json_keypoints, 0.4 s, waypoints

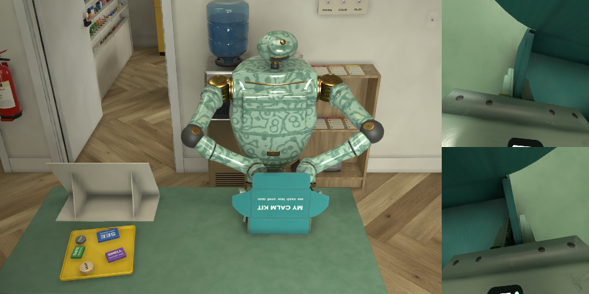R 454 -118 808, 42 -14 -90, 2 -99 16, 19. L 453 125 807, 42 0 -91, 0 -100 0, 9. Base. Camera 1961 -134 2002, -87 -5 -49, -4 100 -3
{"right": {"points": [403.1, -100.5, 915.5, 453.5, -98.2, 804.9, 454.1, -137.1, 811.4]}, "left": {"points": [401.9, 124.4, 915.7, 452.9, 110.3, 807.0, 452.8, 139.6, 807.1]}, "base": [0.0, 0.0, 0.000]}

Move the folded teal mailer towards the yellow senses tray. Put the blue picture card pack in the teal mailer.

{"right": {"points": [403.2, -96.4, 898.1, 453.6, -90.7, 785.9, 454.0, -144.4, 796.8]}, "left": {"points": [401.8, 124.2, 910.6, 452.7, 109.9, 802.0, 452.9, 137.9, 802.0]}, "base": [0.0, 0.2, 0.000]}
